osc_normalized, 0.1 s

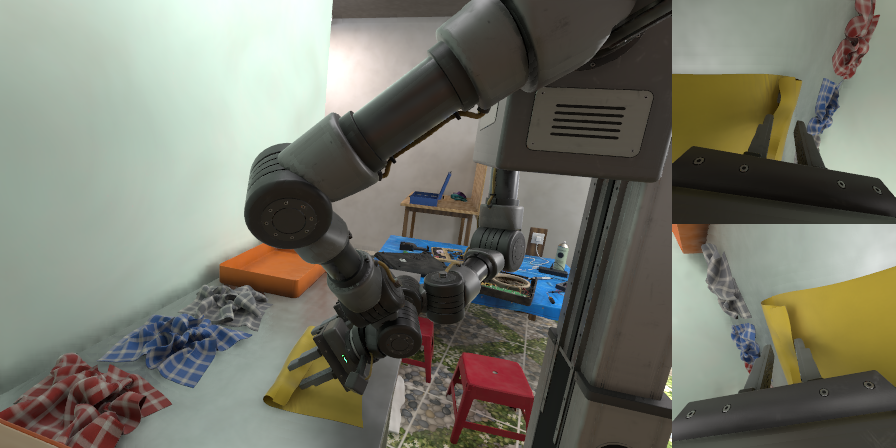R 396 -25 34, 79 1 -61, -61 -1 -79, 30. L 393 111 35, 79 1 -62, 62 2 79, 30. Base. Camera 201 670 452, 25 -94 -21, -96 -27 8

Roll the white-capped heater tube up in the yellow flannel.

[-0.002, 0.002, 0.003, 0.000, 0.000, 0.000, 0.46, -0.003, -0.002, 0.003, 0.000, 0.000, 0.000, 0.46, 0.000, 0.000, 0.000]
